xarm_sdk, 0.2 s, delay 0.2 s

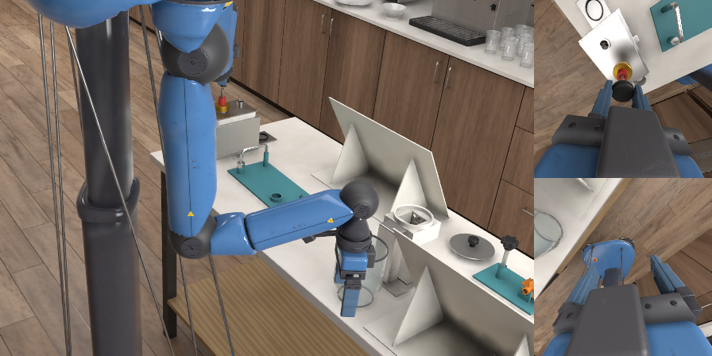R 390 -214 193, 0 0 -100, 0 -100 0, 94. L 108 772 257, 0 0 -100, -13 -99 0, 37. Base. Camera 151 -1296 1067, 5 87 -49, 100 -2 6
right.set_servo_cartesian([389.7, -214.0, 192.9, -179.9, -0.2, 0.2])
right.set_gripper_position(850)
left.set_servo_cartesian([107.6, 772.5, 257.1, 179.7, -0.2, -7.4])
left.set_gripper_position(338)
base.move(0.0, 0.0, 0.0)

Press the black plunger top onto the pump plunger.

left.set_servo_cartesian([106.5, 773.1, 240.9, 179.8, -0.2, -7.4])
left.set_gripper_position(1)
base.move(0.1, 0.0, 0.0)
